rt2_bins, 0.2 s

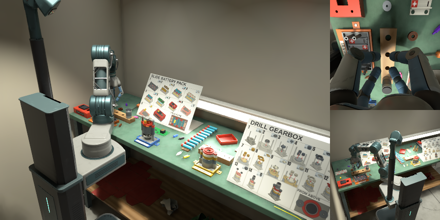R 477 348 122, 0 -1 -100, 69 -72 0, 34, tips 0 -26 157, 26 0 157, 0 26 157, -26 0 157. Base. Camera -611 -928 791, 72 56 -41, 62 -79 1

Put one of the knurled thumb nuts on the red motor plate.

0 130 164 121 128 128 128 202 128 128 128 128 128 128 128 128 128 128 128 128 128 128 128
